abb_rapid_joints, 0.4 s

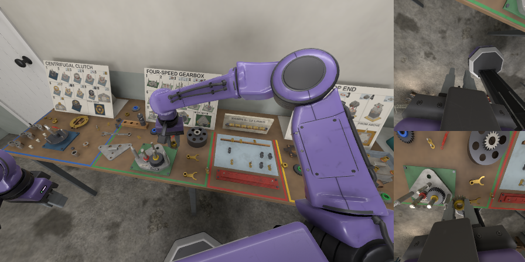R joints 126 8 51 89 -28 -76 89, 497 -14 152, 0 -1 -100, -16 -99 1, 25. L joints 159 102 31 132 -43 -132 70, 356 364 160, 0 0 -100, -27 -96 0, 23. Torso joints 720. Base. Camera 126 -19 633, 64 -16 -75, -24 -97 0
T_ROB_R: MoveAbsJ [125.8,8.1,50.9,89.1,-28.1,-76.2,88.9], vmax, fine, tool0;
T_ROB_R: g_MoveTo 24.7;
T_ROB_L: MoveAbsJ [159.2,102.3,31.3,132.1,-43.3,-132.4,69.6], vmax, fine, tool0;
T_ROB_L: g_MoveTo 23.0;
Set_torso [719.9];
Set_base [0.0,0.0,0.0];

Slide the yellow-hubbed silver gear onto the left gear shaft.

T_ROB_R: MoveAbsJ [118.3,-9.8,55.0,64.4,-20.6,-85.4,91.3], vmax, fine, tool0;
T_ROB_R: g_MoveTo 0.2;
T_ROB_L: MoveAbsJ [159.1,102.4,31.5,132.1,-43.2,-132.6,69.7], vmax, fine, tool0;
